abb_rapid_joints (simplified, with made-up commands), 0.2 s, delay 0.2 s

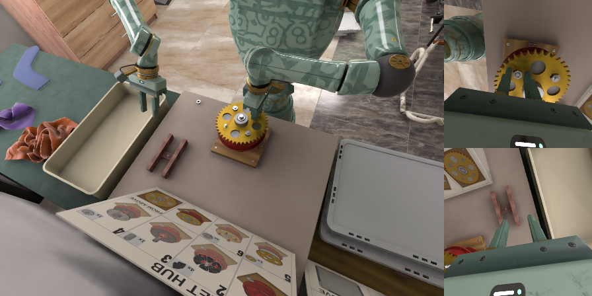R joints 109 54 -112 109 -131 76 43, 540 -279 186, 44 -3 -90, -7 -100 0, 40. L joints 90 23 -91 110 -130 107 138, 390 48 147, 0 0 -100, 100 -8 0, 25. Torso joints 386. Base. Camera 842 193 755, -41 -28 -87, -43 90 -9
T_ROB_R: MoveAbsJ [108.7,54.0,-111.6,108.6,-131.4,76.2,43.1], v10, fine, tool0;
T_ROB_R: g_MoveTo 40.3;
T_ROB_L: MoveAbsJ [89.5,22.6,-91.2,110.0,-129.9,107.4,138.5], v10, fine, tool0;
T_ROB_L: g_MoveTo 25.4;
Set_torso [386.4];
Set_base [0.0,0.0,0.0];

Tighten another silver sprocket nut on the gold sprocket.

T_ROB_R: MoveAbsJ [108.7,54.0,-111.6,108.6,-131.4,76.2,43.0], v10, fine, tool0;
T_ROB_L: MoveAbsJ [92.2,22.4,-94.0,110.0,-126.6,104.0,119.1], v60, fine, tool0;
T_ROB_L: g_MoveTo 1.5;
Set_base [0.1,-0.1,0.0];
